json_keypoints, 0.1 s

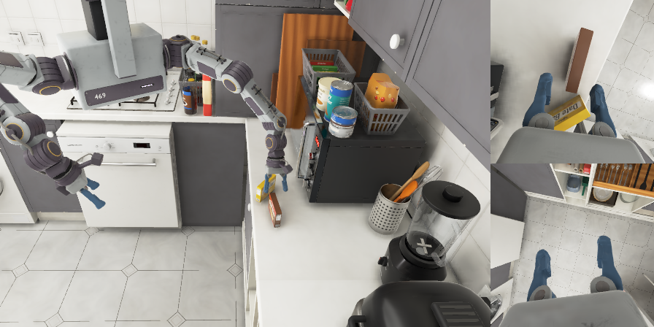R 395 -217 306, 8 48 -88, 99 -11 3, 72. L 475 369 111, 34 -16 -93, -43 -90 0, 58. Base. Camera 1174 -306 957, -63 48 -61, 57 82 5
{"right": {"points": [385.3, -274.4, 410.7, 349.2, -212.2, 304.3, 440.6, -222.1, 307.2]}, "left": {"points": [434.5, 388.3, 222.2, 458.0, 334.0, 110.7, 491.7, 404.2, 110.9]}, "base": [0.0, 0.0, 0.000]}

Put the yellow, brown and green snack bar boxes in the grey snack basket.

{"left": {"points": [438.2, 385.0, 211.1, 461.8, 330.8, 99.7, 495.5, 401.0, 99.9]}}
